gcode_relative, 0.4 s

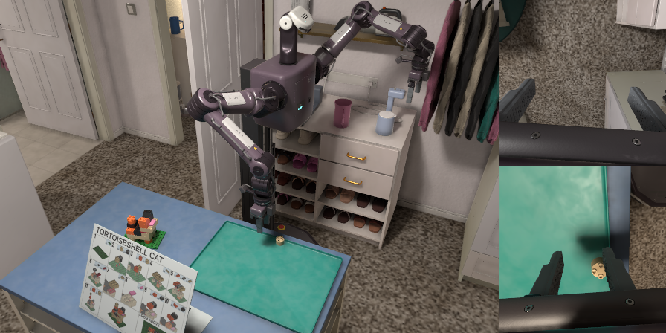R 220 -462 932, 0 0 -100, -10 100 0, 46. L 491 322 1228, 0 0 -100, 0 100 0, 110. Base. Camera 883 -1458 2036, -48 67 -57, 82 57 -3

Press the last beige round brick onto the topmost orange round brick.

T1 G91 G1 X47.4 Y27.5 Z-24.7 A0.0 B0.0 C-1.4 S45.6
